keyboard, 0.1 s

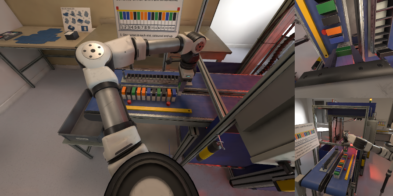R 178 406 446, -1 100 0, 7 0 100, 43. Base. Camera 1394, 0 75 66, 100 0 0

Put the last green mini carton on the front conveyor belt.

> a2 f10 s4 x6
